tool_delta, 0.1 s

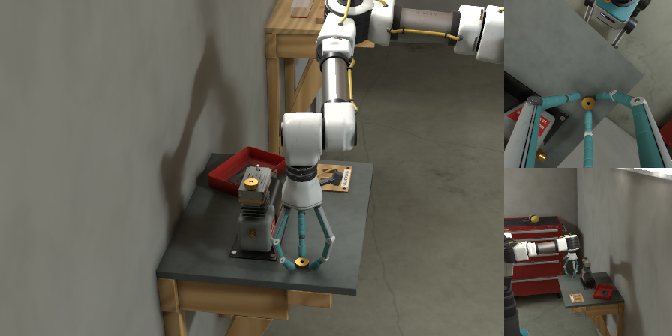R 65 1018 1380, 0 100 0, -3 0 -100, 37, tips 0 -25 199, 22 12 199, -22 13 199. Base. Camera 1832, -2 50 87, 100 4 0

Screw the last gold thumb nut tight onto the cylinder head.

R500500500500500500498t500502500i498499500m501499500
